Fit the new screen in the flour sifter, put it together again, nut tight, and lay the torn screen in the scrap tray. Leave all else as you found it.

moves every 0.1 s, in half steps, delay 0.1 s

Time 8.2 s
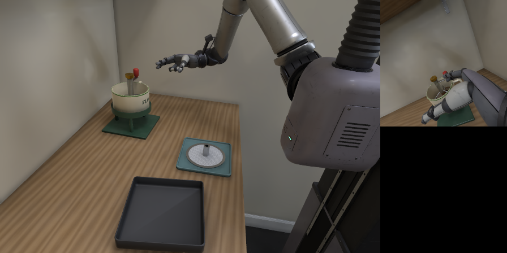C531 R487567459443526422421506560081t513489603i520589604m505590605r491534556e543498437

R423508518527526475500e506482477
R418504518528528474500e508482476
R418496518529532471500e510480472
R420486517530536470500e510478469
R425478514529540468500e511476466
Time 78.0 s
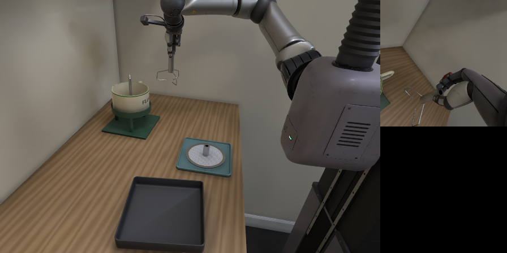C531 R491560472500600507506493600013t512525604i520550605m505552605r492536547e562517466

R543646517
R524642508
R514622503
R504592499
R502558499
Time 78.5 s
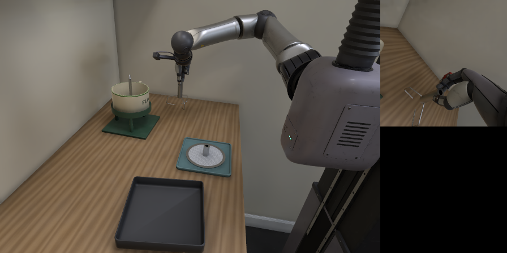C531 R499587476500600507510493599013t512525604i520550605m505552605r492536547e567529472

R501532497
R502516499m500493497
R502508499
hold
R501500497
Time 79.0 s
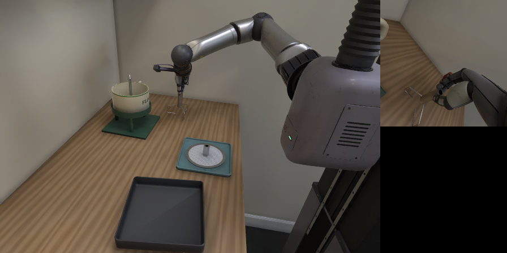C531 R499595476500600507510493599013t512525604i520550605m505551605r492536547e565530472

hold
hold
R501504497503500501500
R502510499504500502500
R503514498507500503500
R503514498
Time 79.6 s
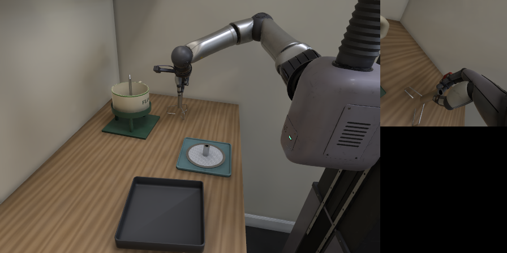C531 R499596476500600508510492599013t512525604i520549605m505551605r492536547e565530472

R502510496
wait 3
R500502500t501506498i499498499m500495497
Rt500502499i500499499m500498499
Rt500499500i500501500m500501500
R501500497t500498500i500502500m500502500
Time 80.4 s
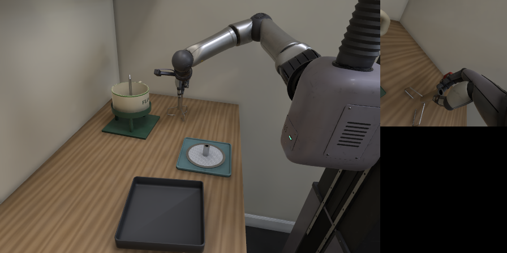C531 R499598476499600510510490599014t512524604i520550605m505551605r492536547e564530472

Rt500497500i500504500m500504500
Rt500496500i500505500m500505500
Rt500492500i500511500m500511500r500499504
Rt500495500m500508500
Rr500500505
Rr500499505
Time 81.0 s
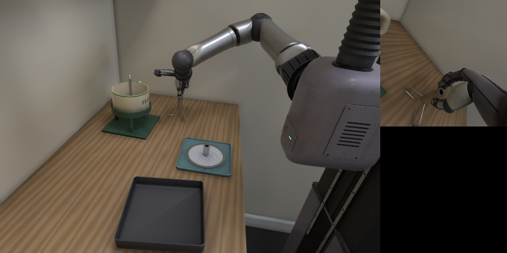C531 R499598476499600510510490599032t512517604i520560605m505562605r492535550e564530472

R499494498
R499478498
R501456497r500500501
R501424497r500500501
R499398496
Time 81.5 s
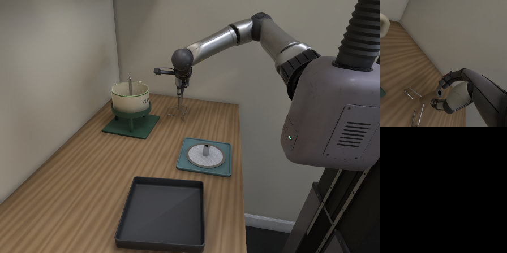C531 R499596476499600510510490599034t512516604i520563605m505563605r492534555e565530472

R494382484499504506500e515480497
R484380470499508510500
R469398443499516520500
R454418417499522527500
R438440390498528537500
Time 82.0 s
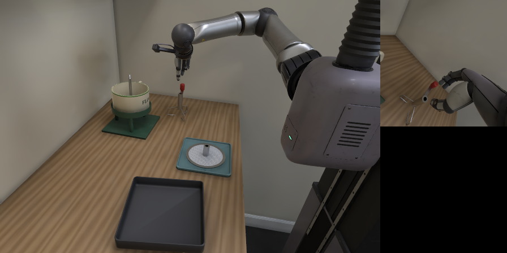C531 R497576473494599509514491599034t512516604i520563605m505563605r492534556e567525471

R426450371498532544500
R422460362498536547500e411426420
R422466369497536550500e413436416
R428488406497540553500
R433512454497542557500
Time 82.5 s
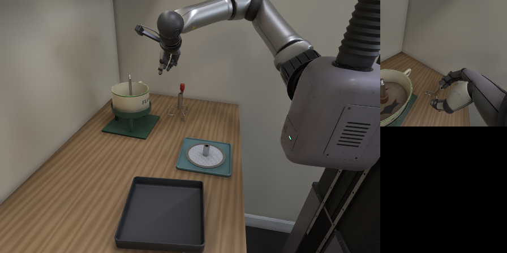C531 R483566450470595513536499593034t512516604i520563605m505563605r492534556e552512459

R446542517496542555500
R461562564497540553500
R474570590498534547500
R483568593498530540500
R488552575498522530500
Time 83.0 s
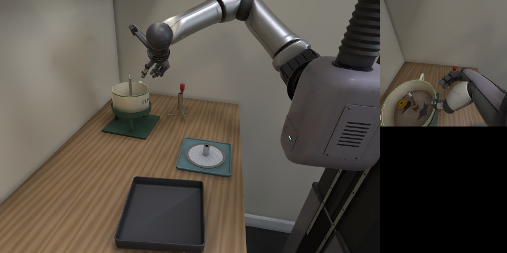C531 R472573452444580523557517581034t512516604i520563605m505563605r492534556e545514456

R492538553500516522500
R495522532
R499512517
R500506507501502504500
hold
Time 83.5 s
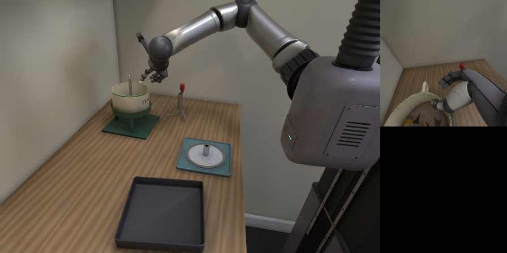C531 R469580463436571529562526574034t512516604i520563605m505563605r492534556e546519460

R500500500
hold
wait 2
R494510502t501503500i500497500m500496500
R486524504t501504500i500496500
R478538507i500496500m500495500
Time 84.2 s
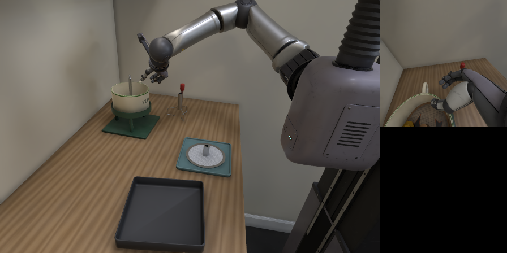C531 R469581464435570529562527574033t512517604i520562605m505562605r492534556e547519460

R477544508t500504500i500496500
R478542507t500502500i500499500m500499500
R483536507t500506499i500498500m500497499r500500498
R489526502500500500500t500499500i500501500m501500500r499500500
Rt500503500i500498500m500498500r500500499
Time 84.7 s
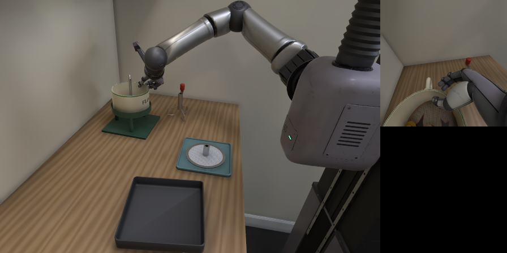C531 R465588466435570529562527574023t513522604i520558605m505557605r492534555e542522458

Rt500499501i500499500m500500501r500500501
Rt500502500m500499500
Rt500499500m500501500
Rt500499500
Rt500503500i500497500m500496500
Ri500496500
Rt500504500i500496500m500495500
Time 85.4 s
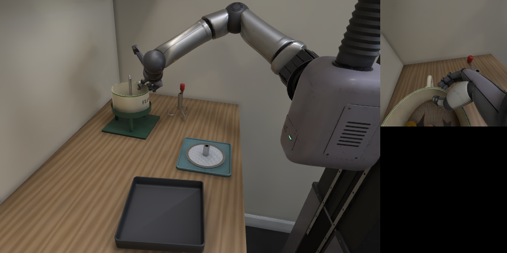C531 R464590466435570529562527574020t513523604i520556605m505556605r491534555e541523458

Rt500503500i500496500m500495500
Rt500503500i500496500m500495500
Rt500503500i500496500m500495500
Rt500503500i500496500m500495500
Rt499503500i500495500m500495500
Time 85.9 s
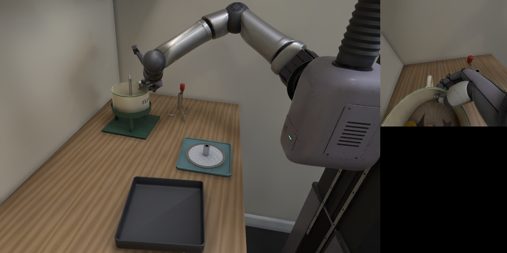C531 R464590466435570529562527574009t513528604i520550605m505549605r491534555e541523458

Rt499504500i500495500m500501500
Ri500495500m500501499
Rt501505498i499498499m500495498
Rt502516493i498494496m499489495r500500498
R502496499t503520490i498492495m499487494
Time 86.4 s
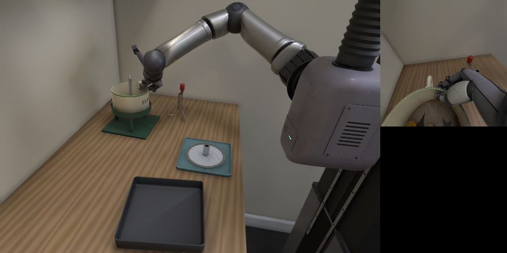C531 R464590466435570529562527574001t512532604i520543605m506547605r491534555e541523458

R502482499r500500497
R501464497t503521490i498492496m498487493
R501438497t503518492i498494497m497489494r500500498
R501418497t503521490i498493497m496487493r500500498
R502390499t505524488i498492497m496485492r500500498
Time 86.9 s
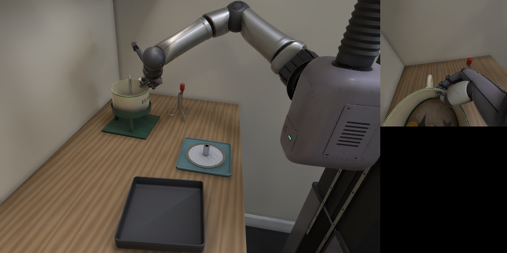C531 R464588466435570529562527574000t512533603i519542603m507545605r492534552e542521458

R502372496t505527486i498491496m496484491r500500498
R502366492t506527485r500500498
R499376481500496500500t506528485i499489495m497483490r500501498
R497402459500490500500r500501498
R492428433500482500500
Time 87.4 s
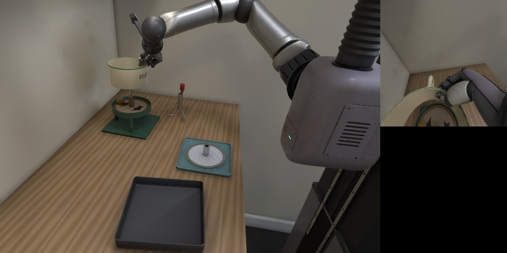C531 R464565466435570529562527574000t511533603i517542604m505544605r492534549e547514457

R486456401500472500500
R481478375500466500500r500501499e482482473
R476496352500458500500
R468508341500456500500
R459522335500452500500
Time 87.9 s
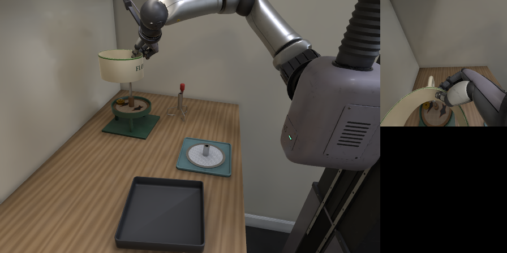C531 R461556448431570517548526584000t511533603i517542604m505544605r491536547e545509452

R452532335500452500500
R447542338498450501500
R445546339498450501500
R444548340497450499500
R443548339497450499500
